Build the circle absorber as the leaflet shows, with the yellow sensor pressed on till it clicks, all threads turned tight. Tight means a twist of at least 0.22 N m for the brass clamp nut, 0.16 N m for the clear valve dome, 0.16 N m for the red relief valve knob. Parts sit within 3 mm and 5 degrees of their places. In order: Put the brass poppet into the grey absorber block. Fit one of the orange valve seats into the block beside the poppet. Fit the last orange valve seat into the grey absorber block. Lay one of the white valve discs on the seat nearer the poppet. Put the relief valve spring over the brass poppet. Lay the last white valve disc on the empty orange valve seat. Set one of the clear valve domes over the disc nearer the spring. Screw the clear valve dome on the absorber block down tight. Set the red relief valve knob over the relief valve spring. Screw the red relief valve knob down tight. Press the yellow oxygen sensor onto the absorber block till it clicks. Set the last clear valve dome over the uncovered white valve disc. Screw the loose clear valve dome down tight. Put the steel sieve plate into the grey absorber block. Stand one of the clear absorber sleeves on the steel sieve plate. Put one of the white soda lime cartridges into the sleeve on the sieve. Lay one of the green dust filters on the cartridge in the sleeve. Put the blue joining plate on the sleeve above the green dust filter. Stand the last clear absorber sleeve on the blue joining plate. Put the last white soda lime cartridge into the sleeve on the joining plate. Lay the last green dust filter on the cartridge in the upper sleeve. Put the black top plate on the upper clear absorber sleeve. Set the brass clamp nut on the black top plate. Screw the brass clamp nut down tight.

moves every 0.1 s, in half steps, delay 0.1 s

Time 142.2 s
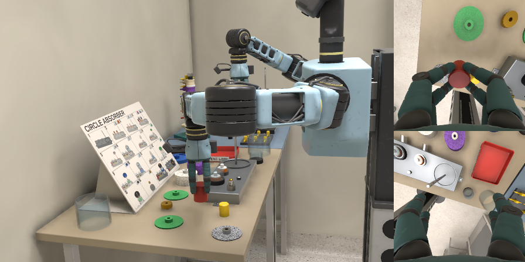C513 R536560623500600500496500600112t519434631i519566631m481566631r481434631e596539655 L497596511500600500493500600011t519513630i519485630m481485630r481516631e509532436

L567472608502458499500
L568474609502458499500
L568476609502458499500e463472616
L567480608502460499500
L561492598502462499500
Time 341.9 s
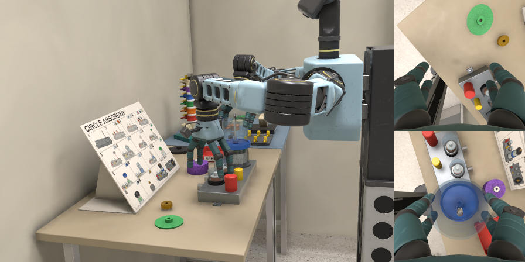C513 R529579607479593469417500556083t519451631i519550632m481549632r481450632e581553684 L502588518501600501434500575105t519560631i519439631m481440631r481560631e542534453

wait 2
R501500502502500499500
R501502502
R501508502
R503510501
R503514501501500502500
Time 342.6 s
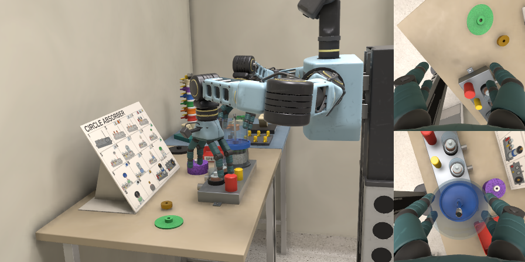C513 R529580607480593470417500556083t519451631i519550632m481549632r481450632e580553684 L502588518501600501434500575105t519560631i519439631m481440631r481560631e542534453

R503512501
R503508501
R503506501
R503504501
R503504501
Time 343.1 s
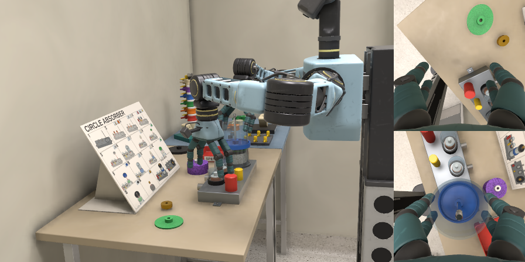C513 R529582607479593470417499556083t519451631i519550632m481549632r481450632e581554684 L502588518501600501434500575105t519560631i519439631m481440631r481560631e542534453

hold
hold
R503498501
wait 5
R502500499t500507501i500488502m500490501r500511501
Rt500502500i500496500m500497500r500504500
Rt500499500i500501500m500501500r500499500
Rt500497500i500503500m500503500r500497500
Rt500495500i500505500m500505500r500495500
Rt500490500i500509500m500510500r500490500
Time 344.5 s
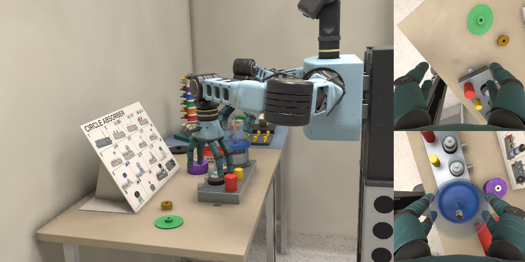C513 R529583607479593470417499556087t519449631i519553631m481551632r481449632e581554684 L502588518501600501434500575105t519560631i519439631m481440631r481560631e542534453

Rm500508500r500493500
Rt500495500i500504500
hold
hold
R504474505
R508446507
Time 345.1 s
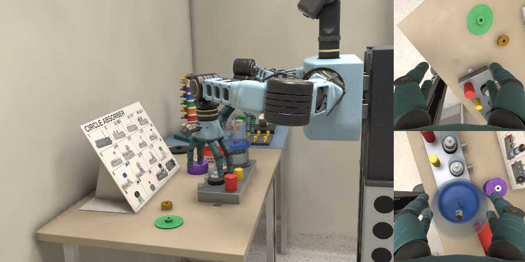C513 R529583607479593470417499556105t519440631i519561631m481560632r481440632e581554684 L502588518501600501434500575105t519560631i519439631m481440631r481560631e542534453

R515412517
R522388528m500500499r500499499
R526374537
R526372543t500505500i500495500m500496500r500504500
R511394561496504502500t500511500i500489500m500489500r500512500
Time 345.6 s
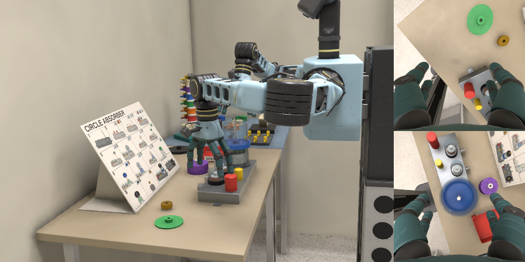C513 R532563612479593470417499556104t519440631i519561631m481560631r481440631e581545686 L502588518501600501434500575105t519560631i519439631m481440631r481560631e542534453

R491426581491510504500t500511500m500488500r500512500
R467472601488516508500t500510500i500490500m500489500r500511500
R450510611485518511500t500511500i500490500m500489500r500511500
R436536613485518511500t500511500i500489500m500489500r500512500
R428548611486520513500t500511500i500490500m500489500r500511500
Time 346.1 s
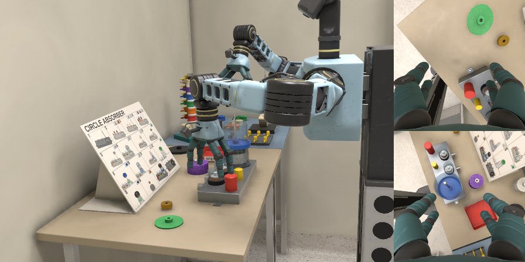C513 R527553630472589465422500562074t519456632i519546632m481545631r481455631e594545691 L502588518501600501434500575105t519560631i519439631m481440631r481560631e542534453

R420554603486520513500t500511500i500490500m500489500r500511500
R415558597487520515500t500512500i500489500m500489500r500512500
R409562588487520515500t500511500i500489500m500488500r500512500
R405564581487520515500t500506500i500489500m500495500r500505500e497520497
R398564571490522516500t500503499i500494499m500494499r500505499e479522492
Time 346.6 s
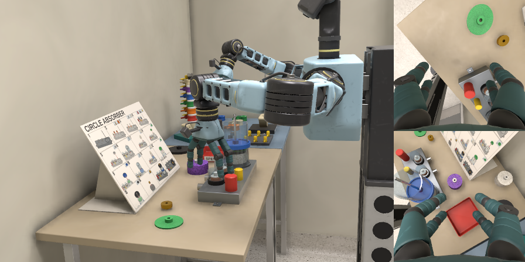C513 R512563649461583460430501571045t519471632i519533632m481532632r481470631e600549691 L502588518500600501434500575105t519560631i519439631m481440631r481560631e542534453

R392564561490522516500t500502499i500498499m500498499r500502499
R386562548491522518500t500505498i500494498m500493498r500508498
R381564538489522518500t500501500i500498500m500498500r500502500
R377562524489522518500t500503499i500494499m500495499r500505499
R374562514491520518500t500498501i500500501m500500501r500498501
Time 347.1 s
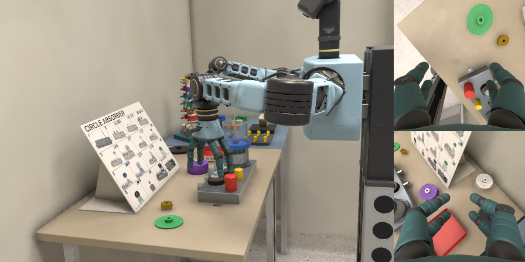C513 R486577662445574460442501581032t519477630i519525631m481525630r481477630e589556687 L502588518500600500434500575105t519560631i519439631m481440631r481560631e542534453

R374560503491520518500
R373560497491520519500
R374560490491522519500i500501500
R377562486491522519500
R391562484493520519500
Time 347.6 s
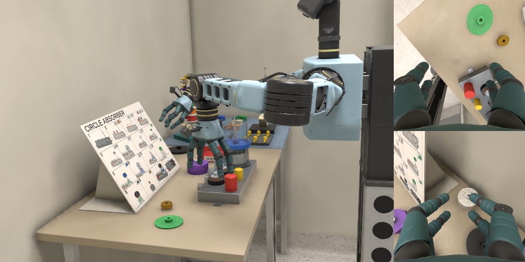C513 R460589664432563463453501588033t519475631i519525631m481525631r481475631e571563675 L502588518500600500434500575105t519560631i519439631m481440631r481560631e542534452

R408560483494518516500
R436554486497514512500
R459546488498512510500
R481530491
R493516494
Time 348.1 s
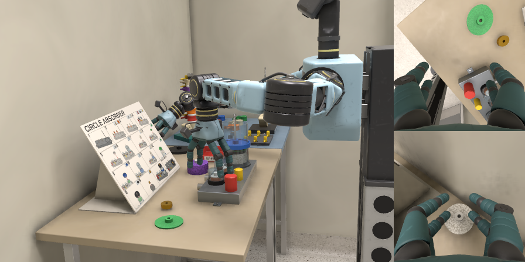C513 R444600662423556468462501592033t519475631i519525631m481525631r481475631e562565665 L502588518501600501434500575105t519560631i519439631m481440631r481560631e542534452

hold
hold
hold
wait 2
R504496498
hold
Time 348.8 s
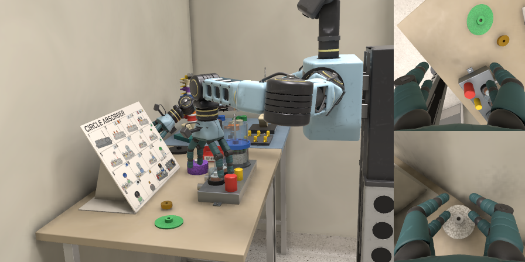C513 R443602662422555469464500593033t519475631i519525631m481525631r481475631e561566663 L502588518501600501434500575105t519560631i519439631m481440631r481560631e542534452

hold
hold
R504508498
R503520497501500502500
R503532497
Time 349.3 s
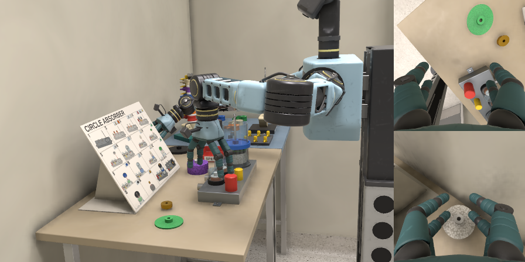C513 R443603661422555469464500593033t519475631i519525631m481525631r481475631e561566663 L502588518501600501434500575105t519560631i519439631m481440631r481560631e542534452

R503536497
R504532498
R504526498
R504516500
hold
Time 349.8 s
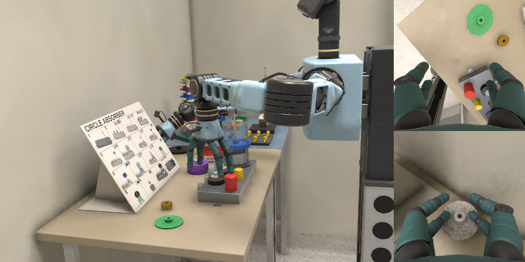C513 R443610661422554470464500593033t519475631i519525631m481525631r481475631e560568660 L502588518501600501434500575105t519560631i519439631m481440631r481560631e542534452

hold
hold
Rt500505500i500495500m500495500r500505500
hold
Rt500505500m500495500
Rt500505500i500495500m500495500r500505500
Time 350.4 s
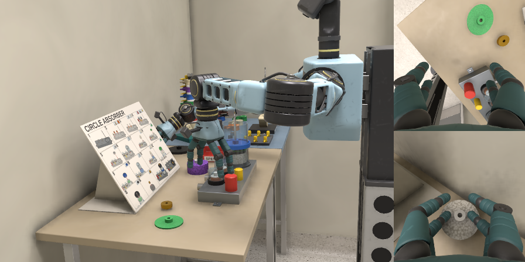C513 R443610661422554469464500593027t519479631i519522631m481522631r481477631e560568660 L502588518501600501434500575105t519560631i519439631m481440631r481560631e542534452

Rt500505500i500495500m500495500r500505500
Rt500505500i500495500m500495500r500506500
Rt500505500i500495500m500500499r500506500
Rt500505500i500495500r500506500
Rt500505500i500495500m500501499r500506499
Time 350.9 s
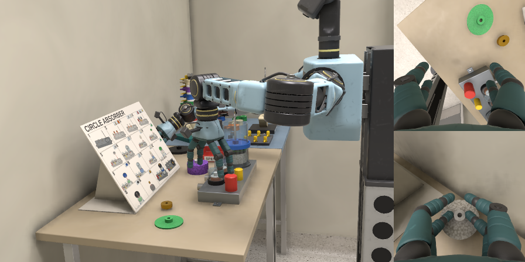C513 R443610661422554470464500593013t519486631i519515631m481518631r481482632e559568660 L502588518501600501434500575105t519560631i519439631m481440631r481560631e542534453

Rt500505500i500495500r500507499
Rt500505500i500495500r500502499
Rt500505500i500495500m500500501
Rt500504500i500495500m500500501
Ri500495500m500499500
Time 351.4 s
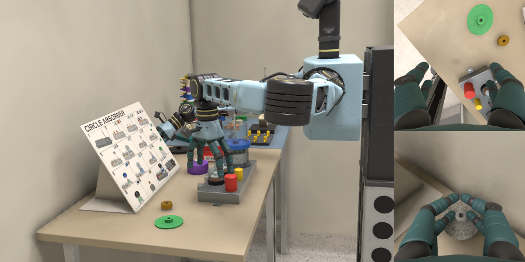C513 R443610661422554470464500593000t519494631i519508631m481521631r481485631e559568660 L502588518501600501434500575105t519560631i519439631m481440631r481560631e542534453

Rt500503498i500496498m500495498r500505498
Rr500506498
Rt500504498i500495497m500493498r500507498
R504498498
R504494498r500506499
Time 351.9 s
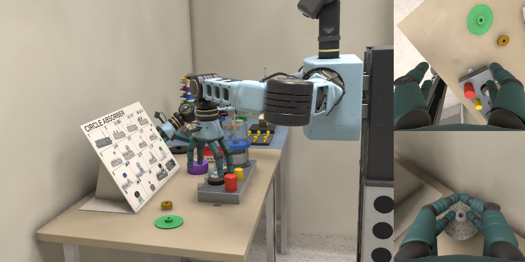C513 R443610661422554470464500593000t519495631i519507631m481520631r481486630e560568660 L502588518501600501434500575105t519560631i519439631m481440631r481560631e542534452

R504490500
R504484500
R504476500
R504470500
R504470498
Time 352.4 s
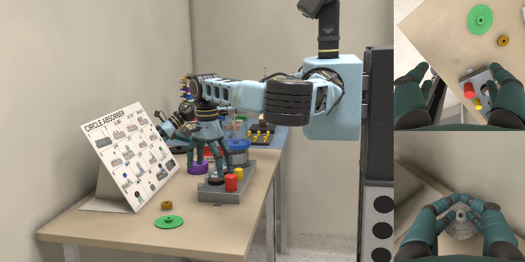C513 R443608661422554470464500593000t519495631i519507631m481520631r481486631e561567661 L502588518501600501434500575105t519560631i519439631m481440631r481560631e542534452

R504472498
R502478499t500503499i500496498
R503482501
hold
hold
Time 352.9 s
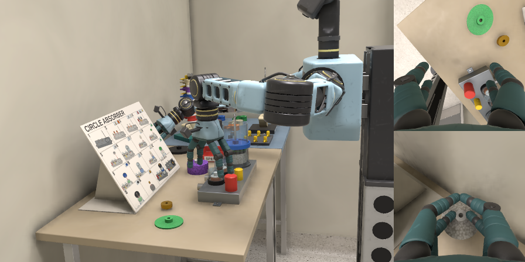C513 R443604661422554470464500593000t519495631i519508631m481520631r481486631e561566663 L502588518501600501434500575105t519560631i519439631m481440631r481560631e542534452

Rt500502499
hold
hold
hold
R508474498500496500500
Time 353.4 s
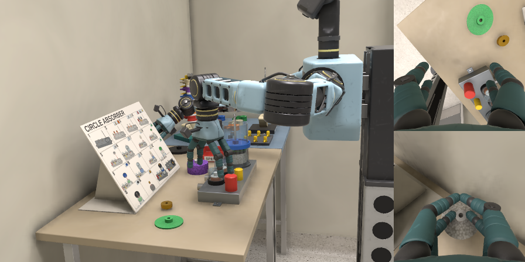C513 R443603661422554470464500593000t519495631i519508631m481520631r481486631e561566663 L502588518501600501434500575105t519560631i519439631m481440631r481560631e542534452

R513446494500490500500
R524410489500484500500
R535388481500480500500
R546376475500478500500
R554374469500476500500
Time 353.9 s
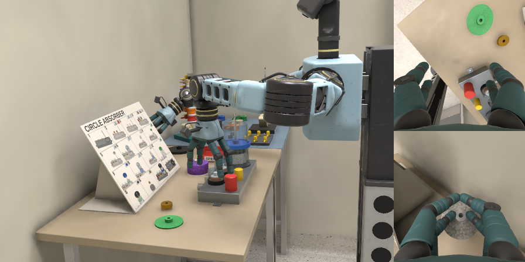C513 R445592659424554464457500590000t519495631i519507631m481520631r481486631e563563667 L502588518501600501434500575105t519560631i519439631m481440631r481560631e542534452

R563378464500476500500
R571384458500474500500
R581392451500474500500i500497499
R588402446497474499500t500502499
R597416442497474499500
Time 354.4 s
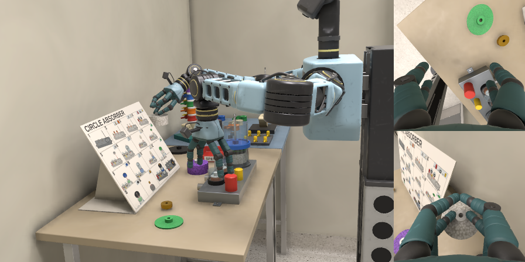C513 R459565650432555452442499581000t519495631i519508631m481520631r481486631e572556678 L502588518501600501434500575105t519560631i519439631m481440631r481560631e542534452

R604428439499474498500i500496498
R610442434500474500500
R615454429500474500500
R619466428499474498500
R619472428499474498500
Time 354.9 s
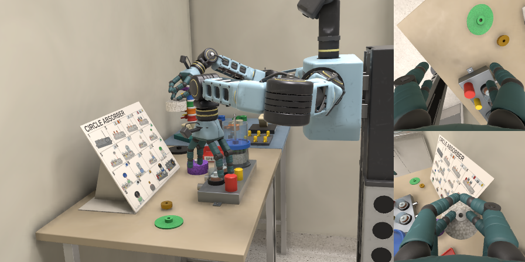C513 R478553638440555442430499571000t519495631i519507631m481520631r481486631e580555683 L502588518501600501434500575105t519560631i519439631m481440631r481560631e542534452

R620480427499474498500
R620482427497474499500i500497499
R620486425497474499500
R620484425499474498500
R620484425499474498500
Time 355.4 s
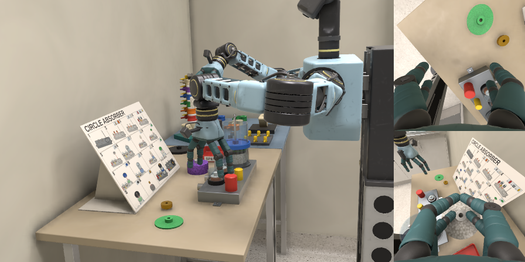C513 R505549621452554431418500557000t519495631i519508631m481520631r481486631e592554689 L502588518501600501434500575105t519560631i519439631m481440631r481560631e542534453

R617484428499474498500
R607492435499476498500
R591502445500480500500
R564518462500484500500
R538530478499488498500
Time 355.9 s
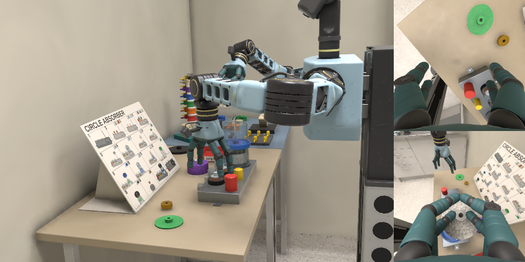C513 R526547607463555425410500544000t519495631i519508631m481520631r481486631e599554691 L502588518501600501434500575105t519560631i519439631m481440631r481560631e542534453

R516526492
hold
hold
R504500498
R504498498
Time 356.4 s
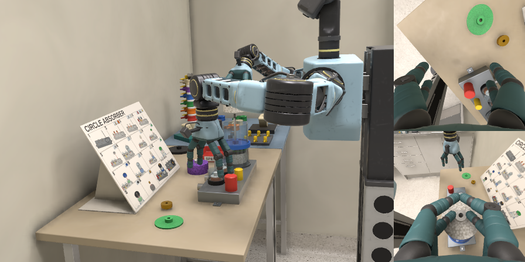C513 R529551605467555423408501540000t519495631i519508631m481520631r481486631e600555691 L502588518501600500434500575105t519560631i519439631m481440631r481560631e542534453

hold
hold
hold
hold
hold
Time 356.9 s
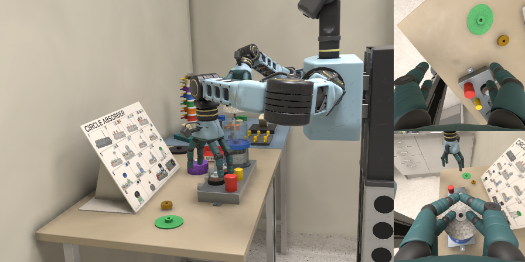C513 R529551605467555423408501540000t519495631i519508631m481520631r481486631e600555691 L502588518501600501434500575105t519560631i519439631m481440631r481560631e542534453

hold
R502500499501500502500
R502502499
R502506499
R503510501
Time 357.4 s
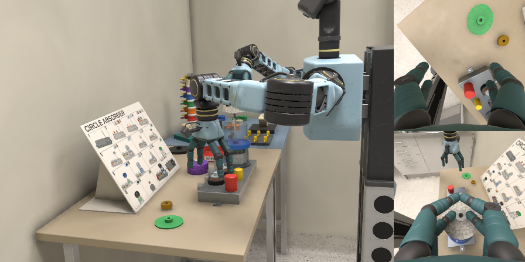C513 R529551605467555423408500540000t519495631i519508631m481520631r481486631e600555691 L502588518501600501434500575105t519560631i519439631m481440631r481560631e542534453

R503512501
R503512501
R503512501
R503512501
R502512499
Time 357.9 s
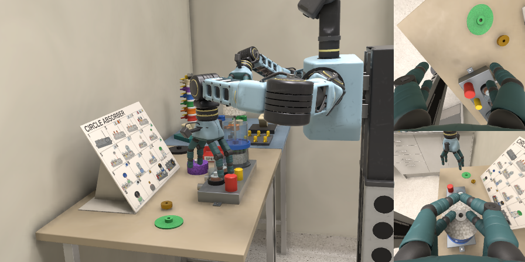C513 R529554605466555423408500540000t519495631i519508631m481520631r481486631e602555691 L502588518501600501434500575105t519560631i519439631m481440631r481560631e542534453

R502512499
R502512499
R503512501
R503512501
R503510501
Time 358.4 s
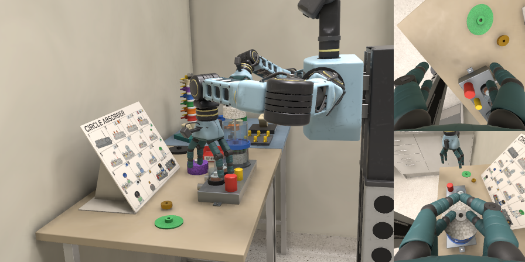C513 R529557605467555423408500540000t519495631i519508631m481520631r481486631e603556691 L502588518501600501434500575105t519560631i519439631m481440631r481560631e542534453

hold
hold
hold
hold
hold
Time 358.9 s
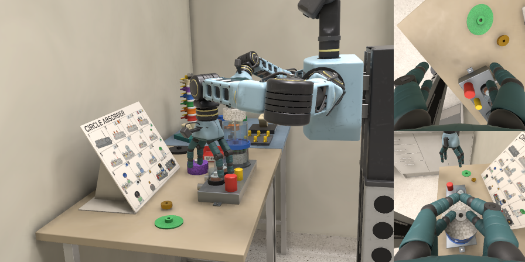C513 R529558605466555423408500540000t519495631i519508631m481520631r481486631e603556691 L502588518501600501434500575105t519560631i519439631m481440631r481560631e542534453

R504514500
R503528501
R503550501
R502560499
R504564500
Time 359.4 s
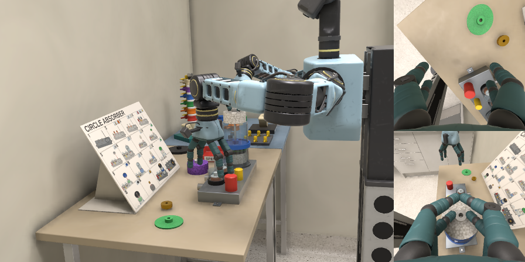C513 R529562605466555423408500540000t519495631i519508631m481520631r481486631e605557691 L502588518501600501434500575105t519560631i519439631m481440631r481560631e542534453

R504558500
R503546501
R503534501
R502522499
R502514499
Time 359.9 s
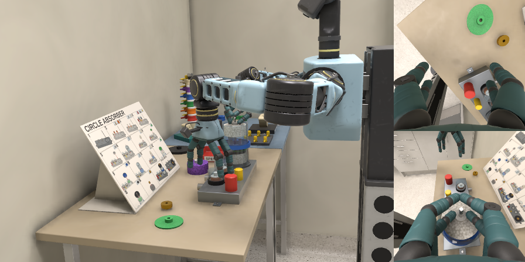C513 R529574605467555423408500540000t519495631i519508631m481520631r481486631e608559690 L502588518501600501434500575105t519560631i519439631m481440631r481560631e542534453

hold
hold
hold
hold
hold
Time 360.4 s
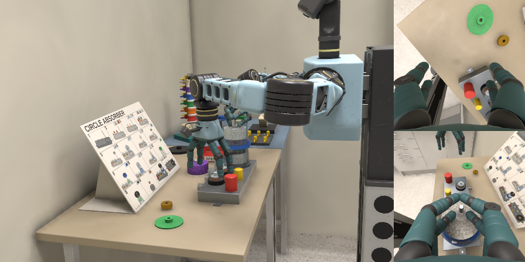C513 R529575605467555423408500540000t519495631i519508631m481520631r481486631e609559690 L502588518501600501434500575105t519560631i519439631m481440631r481560631e542534453

R503500501
Ri500496498
hold
hold
Rt500500499i500499499m500495499r500504498
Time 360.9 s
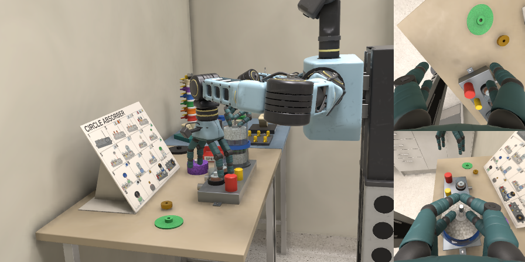C513 R529576605467555423408500540000t519495631i519508630m481520631r481486631e609559690 L502588518501600501434500575105t519560631i519439631m481440631r481560631e542534453

R503498501t500491500i500507500m500499499r500498499
R503496501t500482501i500515501m500503500r500492500
R503492501t500481501i500518501m500505500r500490500
R503490501i500513500r500490500
Ri500507500m500503500
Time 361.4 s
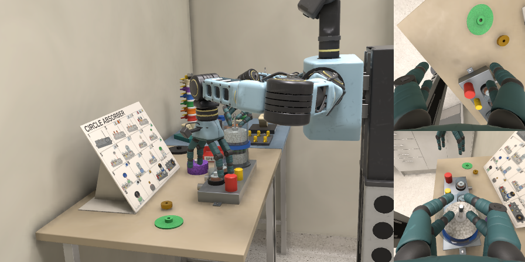C513 R529575605467555423408500540027t519478632i519521631m481522631r481480631e609559690 L502588518501600501434500575105t519560631i519439631m481440631r481560631e542534453

R502494499t500499500r500497500
hold
Rt500501500i500499500
hold
hold
R505478506 L495502498496496506500t500489500i500511500m500512500r500489500
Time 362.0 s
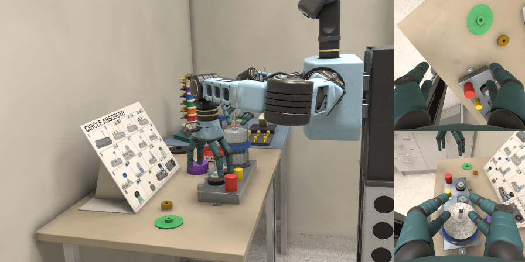C513 R529574605467555423408500540033t519475631i519524631m481524631r481475631e608559690 L502588518501600501434500575105t519560631i519439631m481440631r481560631e542534453

R510454517 L485508496490494511500m500513500
R520430544 L472514493482490519500t500489499i500511499m500512500r500489499
R529422568502502499500 L464518493476486524500t500489499i500510499m500512500r500490499
R533428577509506496500 L459520492473484528500t500489500i500510500m500512500r500489500
R534442573518514492500 L456522492470482529500t500487500i500512500m500512500r500488500
